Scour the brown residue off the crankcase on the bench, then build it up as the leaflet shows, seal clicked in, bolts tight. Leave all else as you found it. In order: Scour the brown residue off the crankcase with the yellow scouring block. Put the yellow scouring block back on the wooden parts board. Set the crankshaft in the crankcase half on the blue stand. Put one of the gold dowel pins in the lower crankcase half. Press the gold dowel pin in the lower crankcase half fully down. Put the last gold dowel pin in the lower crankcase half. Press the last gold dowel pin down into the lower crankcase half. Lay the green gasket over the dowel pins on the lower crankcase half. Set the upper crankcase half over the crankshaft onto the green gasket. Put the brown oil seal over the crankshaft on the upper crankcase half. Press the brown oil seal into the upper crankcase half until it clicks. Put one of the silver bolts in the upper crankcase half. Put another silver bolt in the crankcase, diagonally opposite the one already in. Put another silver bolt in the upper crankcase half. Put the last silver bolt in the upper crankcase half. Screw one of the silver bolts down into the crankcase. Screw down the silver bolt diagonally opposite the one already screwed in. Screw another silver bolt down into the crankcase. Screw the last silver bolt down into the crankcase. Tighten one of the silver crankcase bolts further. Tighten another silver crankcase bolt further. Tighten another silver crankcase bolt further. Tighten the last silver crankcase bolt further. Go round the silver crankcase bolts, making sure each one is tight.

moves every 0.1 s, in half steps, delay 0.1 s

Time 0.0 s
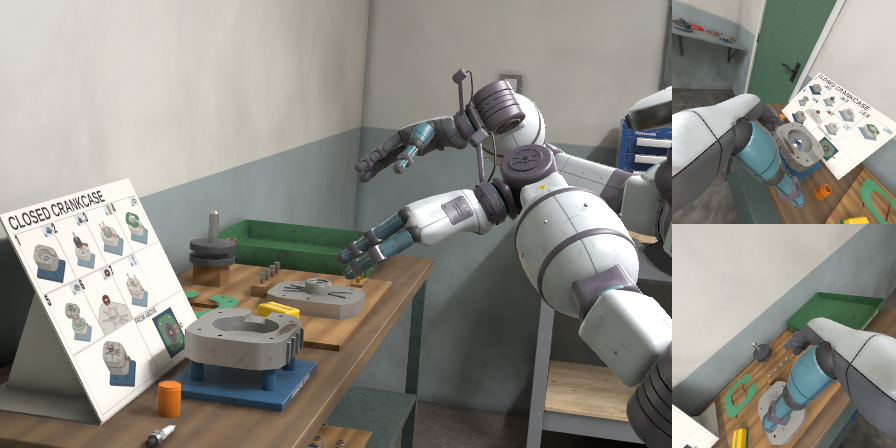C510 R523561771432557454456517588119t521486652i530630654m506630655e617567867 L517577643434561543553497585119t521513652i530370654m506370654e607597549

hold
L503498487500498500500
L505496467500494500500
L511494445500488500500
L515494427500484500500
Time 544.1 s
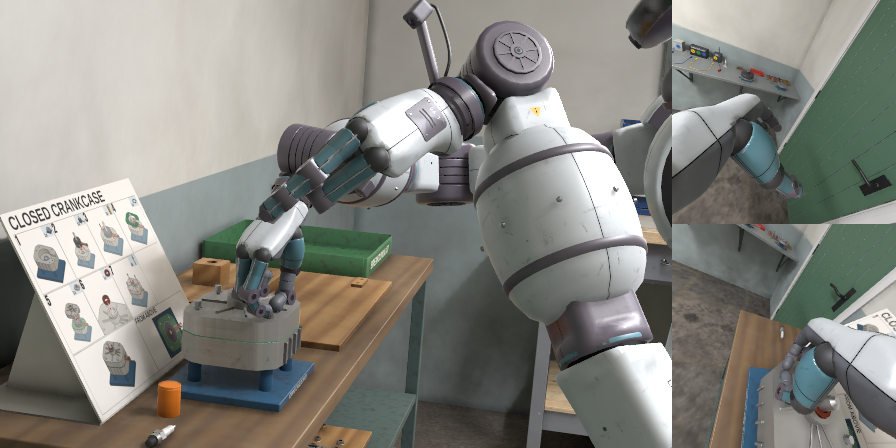C510 R480599624501600500436501423000t524544632i527570636m509554590e551559742 L490537503422561513514496599068t521502653i521382655m509446593e583597476

R503502505501586502500t500504499i501494497m500500497
R502502503502592499500t500505499i501493497m500500497e477502467
R502502503502600499500t500505498i501492496
R504502503503608501500m500501498
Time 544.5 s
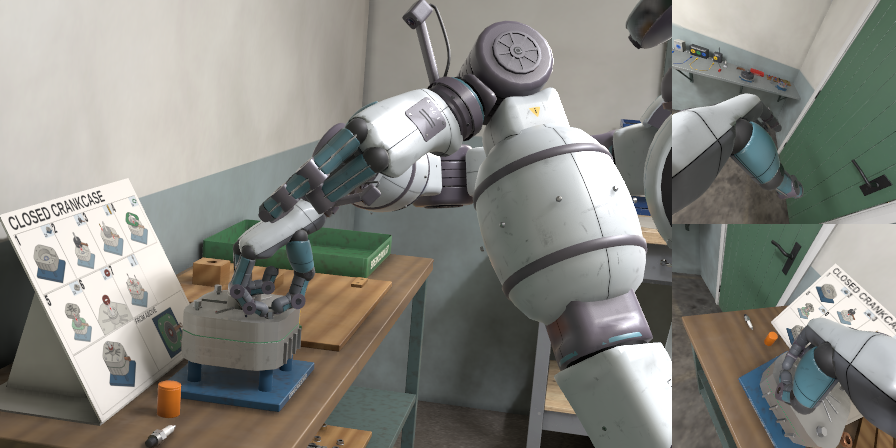C510 R480599625501600499403501475000t525545633i527570636m509554587e550560739 L490537503422561513514496599068t521502653i521382655m509446593e583597476

R504504503503614501500t501506497i502492495e450514406
R503502501503594501500t500503499i501496498m500500499
R502502499504552500500t500500501i500501500m500499501e473488451
Rt500499500e486474483
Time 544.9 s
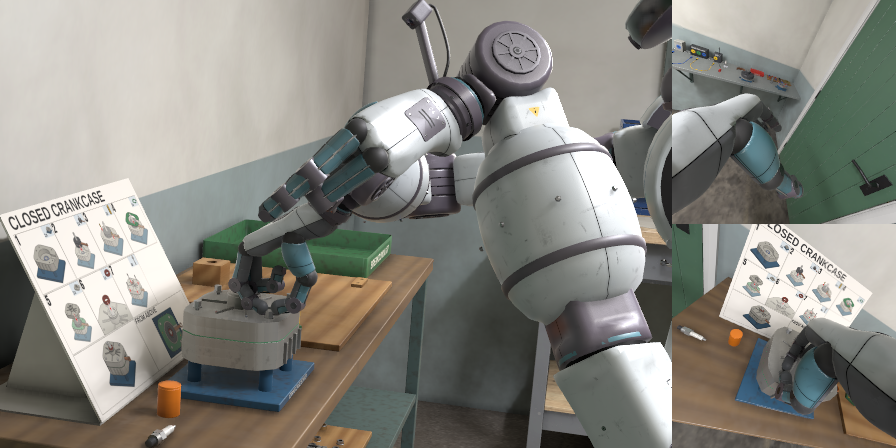C510 R480599625500600498409501542000t524545633i527570636m509555585e541562724 L490537503422561513513496599068t521502653i521382655m509446593e583597476

R501502502i499502500e492468498
R501502502502502499500t500498500e496480500
Rt500498500i500502500e497488499
R499500498500482500500t500495500i499505500
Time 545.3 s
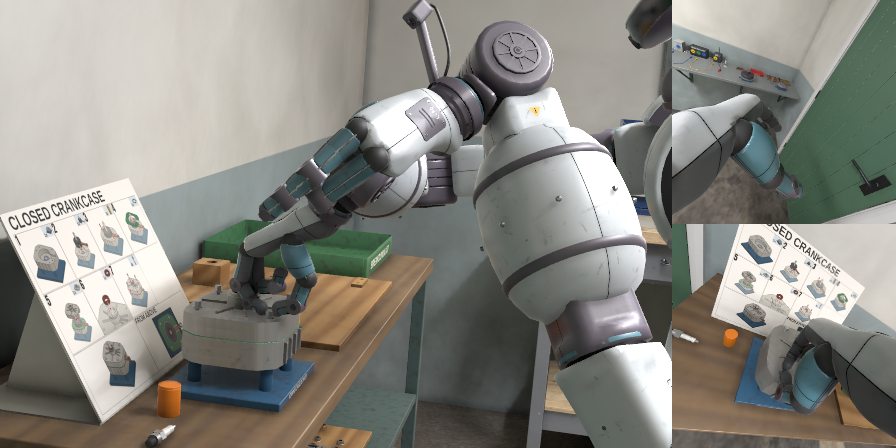C510 R481599625500600500411500545000t524543633i527572636m509554586e539558722 L490537503422561513514496599068t521502653i521382655m509446593e583597476

R497500499500446500500t500494500i499507500m500500503
R497498502500416500500t500496501m500500505e539506574
R497498504498402501500
R499498503498400501500m500501503e546498578
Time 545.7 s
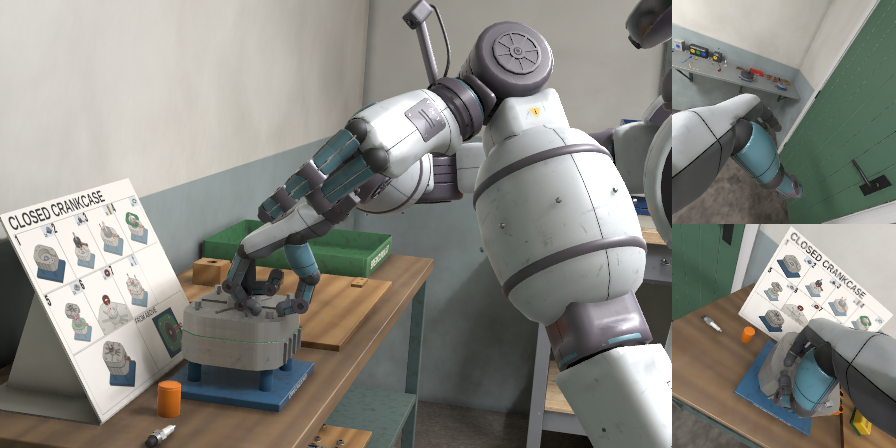C510 R480599625501600501400501506008t524538633i526578636m509554590e543557730 L490537503422561513514496599068t521502653i521382655m509446593e583597476

R498498501496400500500m499501502
R496498497496404500500
R496500497496412500500
R497498499497416499500
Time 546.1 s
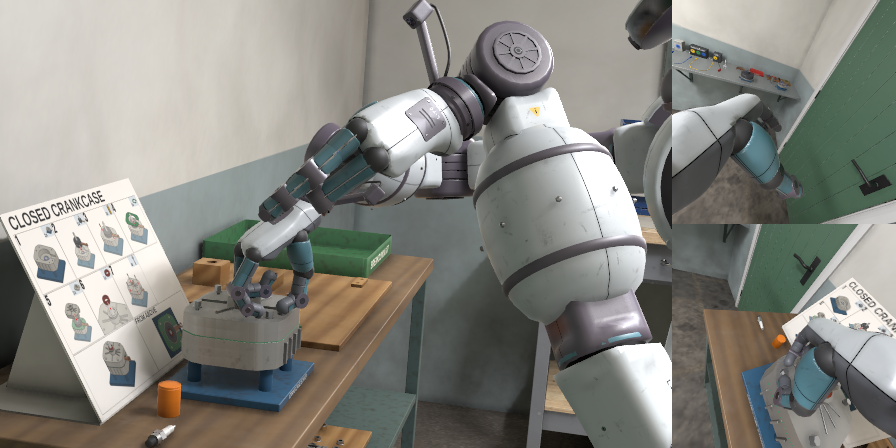C510 R480599625500600501418501442009t524538634i526579636m508555592e550556742 L490537503422561513514496599068t521502653i521382655m509446593e583597476

R497498499497418499500
R497498499497420499500
R498500497497418499500e484512472
R500500496497416499500
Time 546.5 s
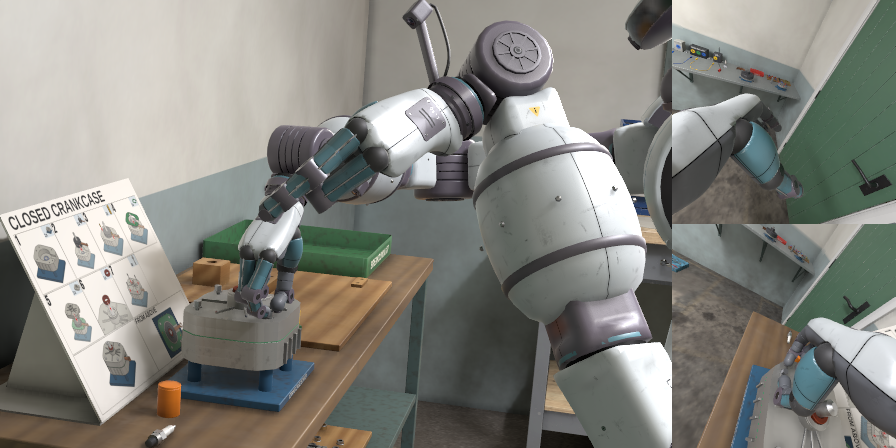C510 R480599625500600501462501407009t524538634i526579636m508555592e551557742 L490537503422561513514496599068t521502653i521382655m509446593e583597476

R500500496499418498500t500502500i500498500
R501502497499446498500t500505500i501494500
hold
Rt500504500i501494500
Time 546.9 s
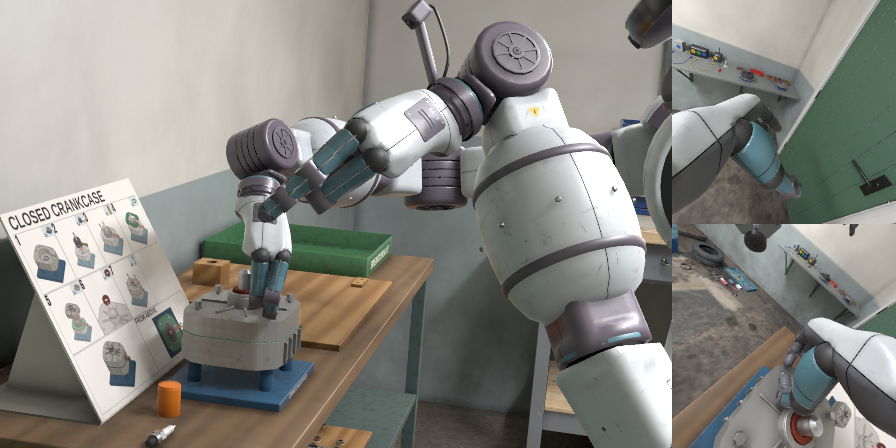C510 R479599624500600500507500400004t524541634i527576636m508555592e546560734 L490537503422561513514496599068t521502653i521382655m509446593e583597476

R503500501502502499500t500503500i501494500
Ri501494500
R499502498500508500500t500503499i500499499e503490510
R498502501500534500500t500504500e513474532
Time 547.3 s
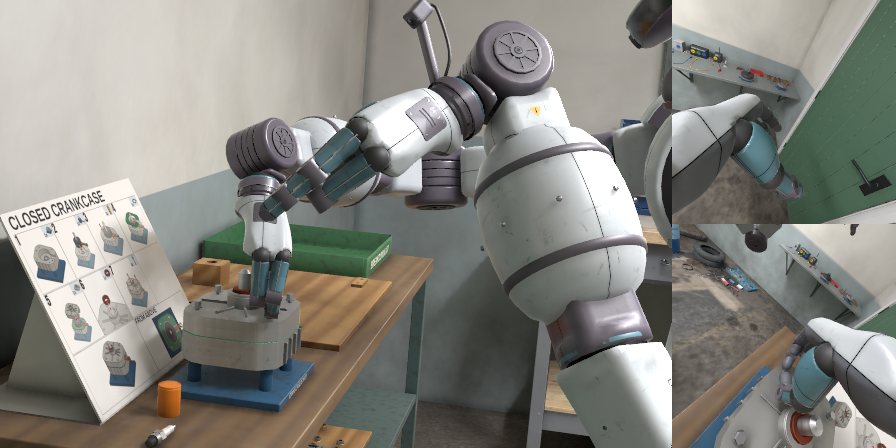C510 R480599624500600500506500400000t524544634i528570637m508555592e546560733 L490537503422561513514496599068t521502653i521382655m509446593e583597476

R500502504500564500500t500503498i500496498
R500500504500580500500i501495498m501500498e529470552
R501502502498580501500i501493498m501500497e521462541
R499502503498576501500i501493497m500500496e515456531
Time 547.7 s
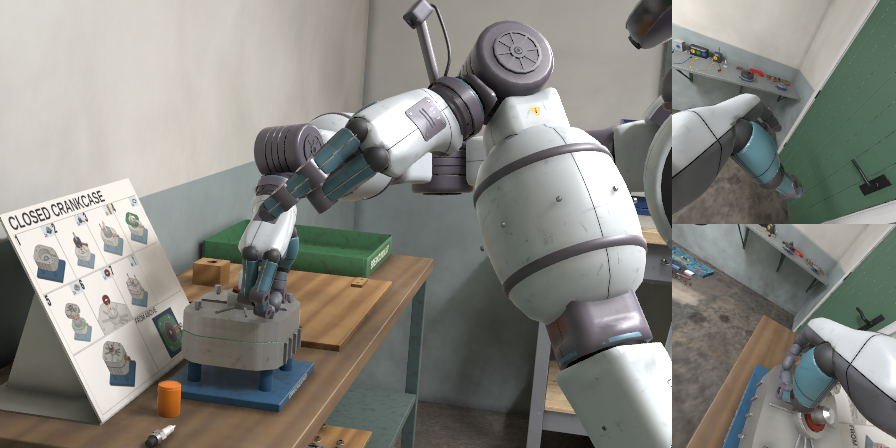C510 R480599624501600501463501407000t524545633i527571636m509555592e549554741 L490537503422561513514496599068t521502653i521382655m509446593e583597476

R500502504498574501500t501503499m500500497
R502502503500576500500t501504499i501493497m500500497
R503504505500578500500t501505498
R502504503500580500500i502492496m500500498e484496479
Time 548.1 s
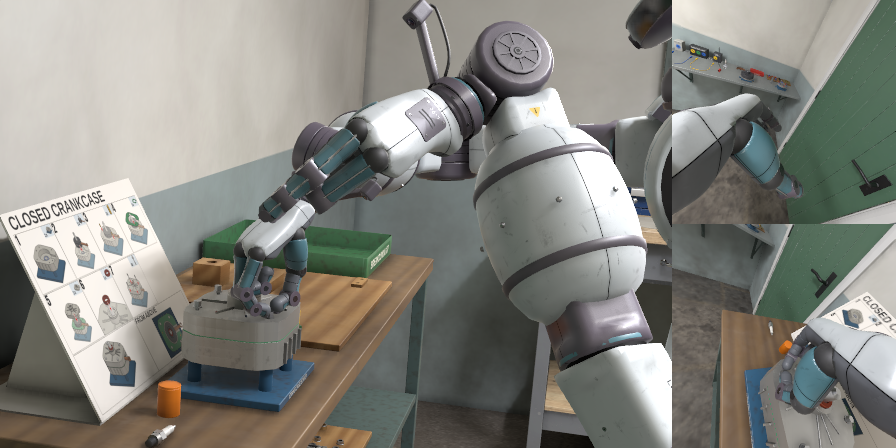C510 R479599624501600500426500433000t524545633i527570636m509555588e551548744 L490537503422561513514496599068t521502653i521382655m509446593e583597476

R502504503503588501500t501506497m500500498
R504504503503596501500t500506497i502491495m500500498
R504504503502606499500t500507497m500500498e455510422
R505504502502612499500
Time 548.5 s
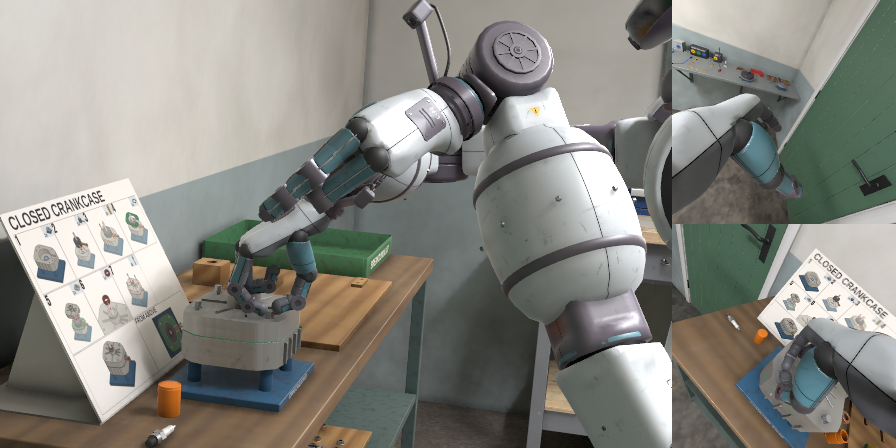C510 R480599625500600499400500497000t525545633i528570636m509555585e546548738 L490537503422561513514496599068t521502653i521382655m509446593e583597476

R504504500504586500500t500508497i501490495m500500499e459510418
R502504499504542500500
Rt501509496i502489494m500500498
hold
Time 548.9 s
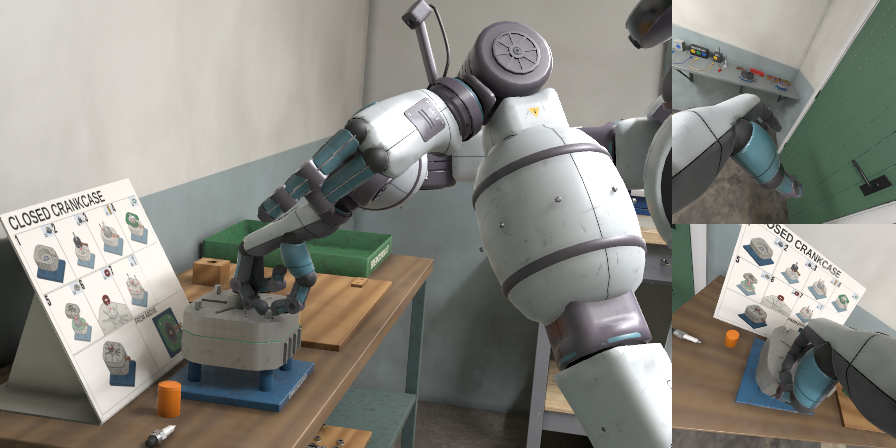C510 R480599625500600499410500544000t524545633i527569636m509555584e539550724 L490537503422561513514496599068t521502653i521382655m509446593e583597476

Rt501510495i502488493m500500498
R502504499502500499500t500507497i501492496
Rt500502499i501498499m500500501
R500504500502502499500t500499500i500501500
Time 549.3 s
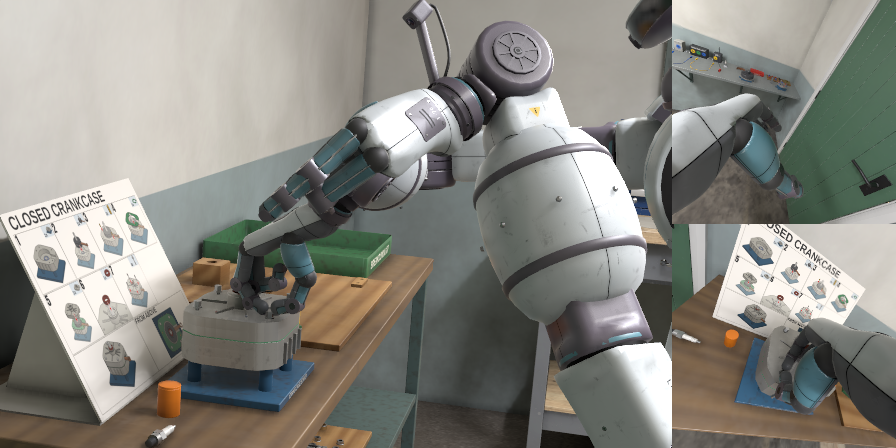C510 R480599625500600499410500544000t525545633i527569636m509555582e539550724 L490537503422561513514496599068t521502653i521382655m509446593e583597476

hold
Rt500498500i500502500
Ri500502500
R499500498500490500500t500495500i500505500
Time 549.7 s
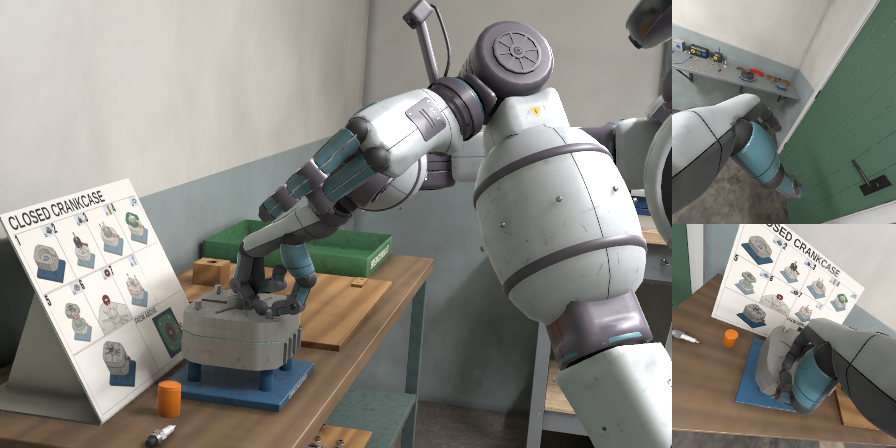C510 R480599625500600500410500545000t525543633i527571636m509555583e539550723 L490537503422561513514496599068t521502653i521382655m509446593e583597476

R499500498500456500500t500492500i499508499m500500504e518490540
R498500501500420500500t500494501m500499506
R497500504500402500500t500498501i499504500m500500507e546488587
R499498503497400499500m500500505
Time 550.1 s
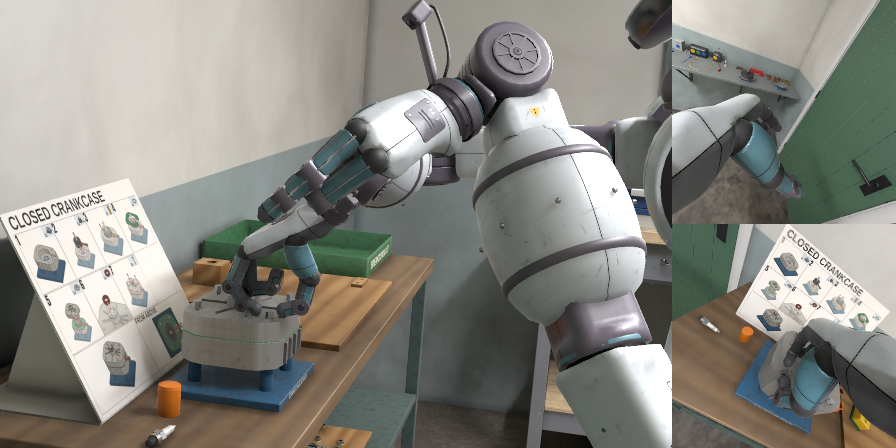C510 R480600625500600501400500509009t524537633i527578635m509554588e542548730 L490537503422561513514496599068t521502653i521382655m509446593e583597476

R497498499496402500500m500500504e541492566
R496498497496406500500e534478552
R496498497496414500500
R497496499497422499500
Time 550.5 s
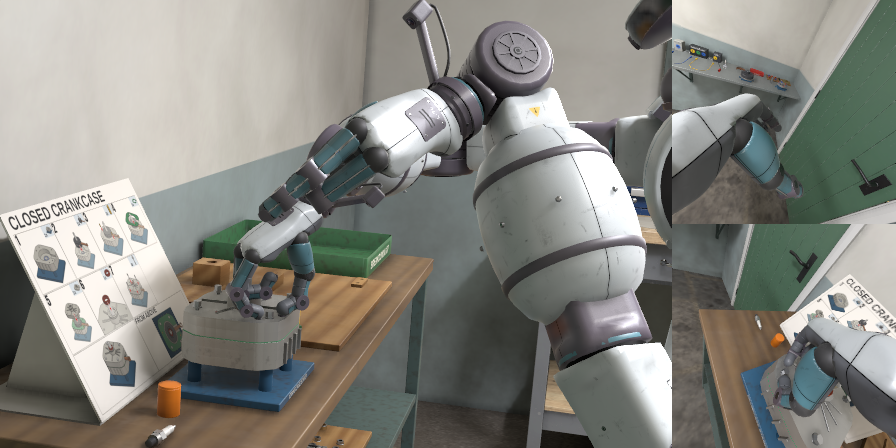C510 R480599625500600501416501446009t524537634i526579636m509554593e549545742 L490537503422561513514496599068t521502653i521382655m509446593e583597476

R500502500497426499500
R497498499497426499500
R497500499497424499500
R496498497497422499500
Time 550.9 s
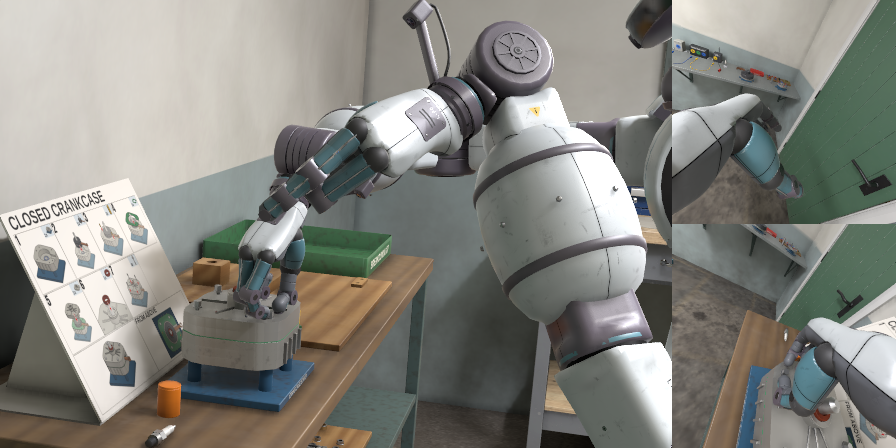C510 R480599624500600501454501411009t524537634i526579636m509554593e550546744 L490537503422561513514496599068t521502653i521382655m509446593e583597476

R498500497499420498500e476570449
R500500496499426498500t500502500i500497500
R501504497499454498500t500505500i501495500
Ri501495500
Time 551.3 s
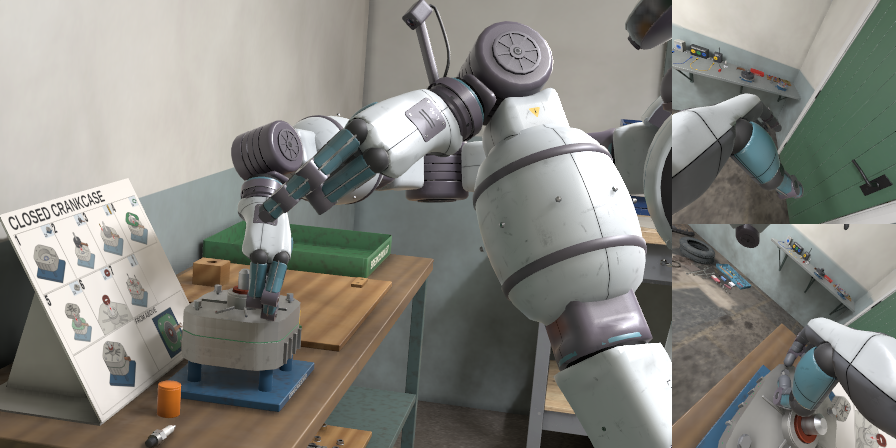C510 R479600624499600500504500400007t525538634i526577636m509554593e546557736 L490537503422561513514496599068t521502653i521382655m509446593e583597476

R501500502502500499500t500504500i501495500
Ri500495500
Rt499503500i500495500
R500500500500512500500t499503500i500495500
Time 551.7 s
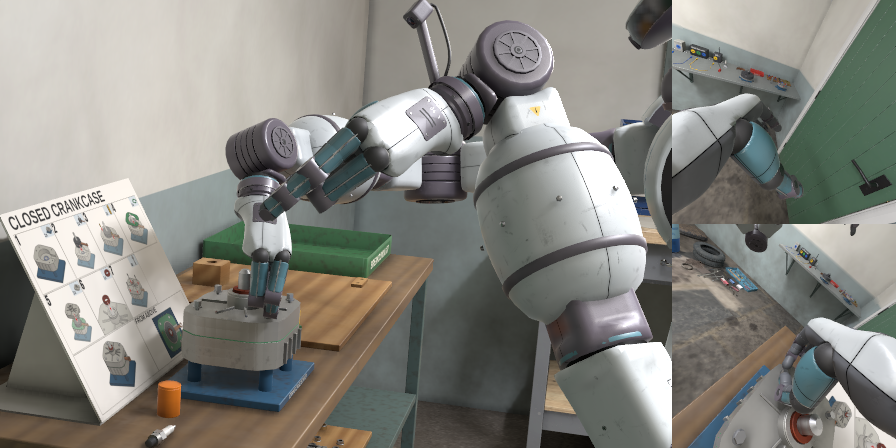C510 R480599624500600500506500400000t525543634i527571636m509554593e545557734 L490537503422561513514496599068t521502653i521382655m509446593e583597476

R500502500500540500500t500504500i500500499e516478532
R500502504500566500500t500501499i500498499
R500500504500578500500t501506496i501493496m500500498
R501500502498578501500t502511493i503487493m500499496e521462538
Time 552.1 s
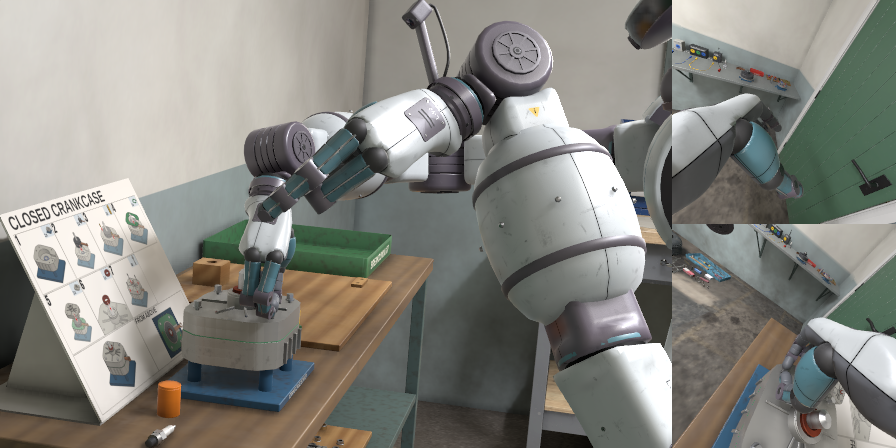C510 R479599624500600501475501403000t524545634i527571636m509554593e548553739 L490537503422561513514496599068t521502653i521382655m509446593e583597476

R501502502498576501500t502513493i503484491e514452529
R502502503498574501500m500500496
R504502503500576500500i501484491m500500496
R504502500500578500500t502514493m500500496
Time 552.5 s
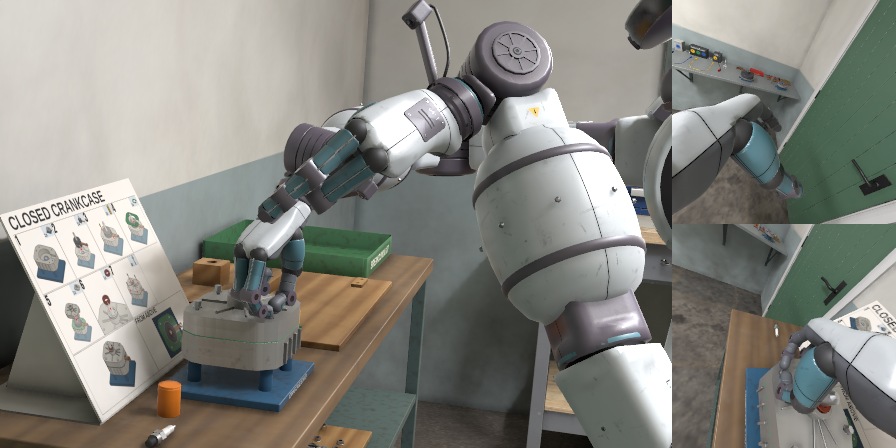C510 R479599625500600500429500429000t524545633i532570636m509554588e551545745 L490537503422561513514496599068t521502653i521382655m509446593e583597476

R504502500500580500500m500500496e483496477
R504504503502588499500
R505504502503598501500m500500496
R504504500503608501500e453506419
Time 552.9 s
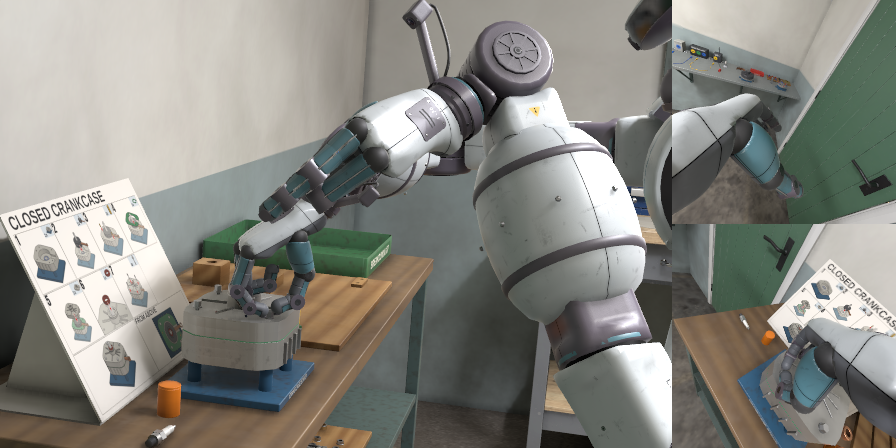C510 R480599625501600499402501481000t525546633i528570636m509554583e548545741 L490537503422561513514496599068t521502653i521382655m509446593e582597475

R504504500502612499500t502511495i502486492
R503502501503582498500t501505498i501494497m500500501
R502502499504538500500t500500499i499500500m500500502
R500502500504510500500t499499500i498501500
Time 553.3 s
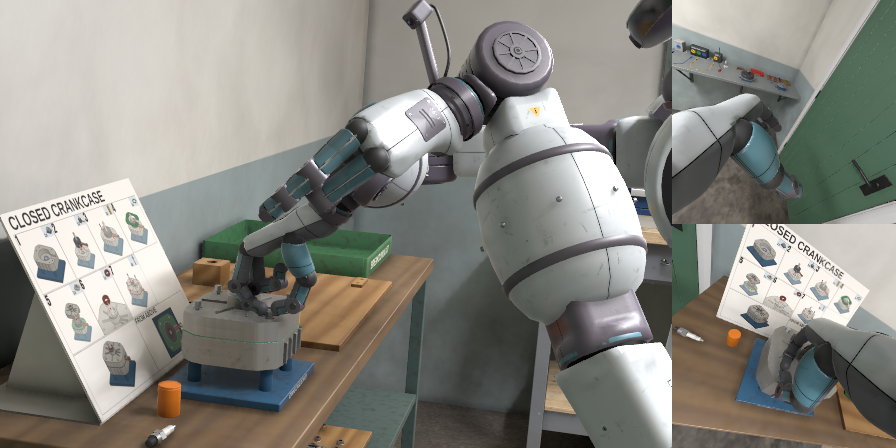C510 R480599625500600499410501543000t525545633i530569637m509554581e539547726 L490537503422561513514496599068t521502653i521382655m509446593e583597476

R500502500502502499500t500499500i499502500
R500502500t500499500i500502500
Rt500497500i500503500
R499502498500470500500t500493501i499507500m500500502e511488528
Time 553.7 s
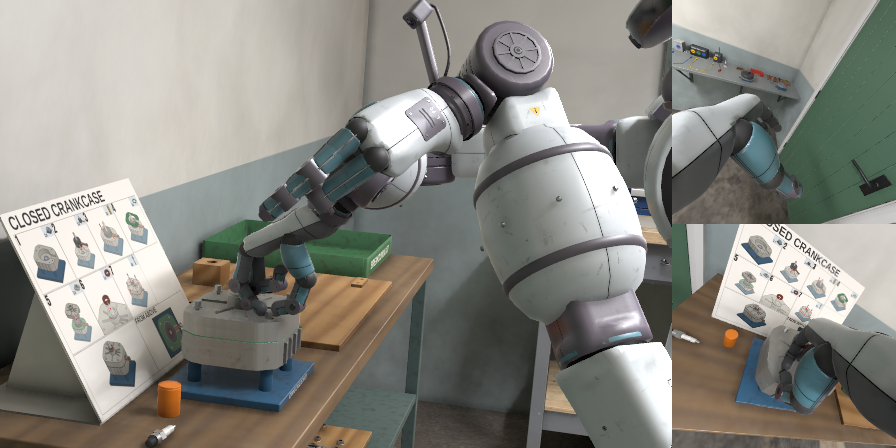C510 R480599625500600500411500545000t525544633i528571637m509554583e538548723 L490537503422561513514496599068t521502653i521382655m509446593e583597476

R497500499500432500500t500491500i499508499m500500506
R497498504500406500500t499495500i498505499m500500507e543486581
R500498504498400501500t500499500m500501507
R499498503498402501500e544494571
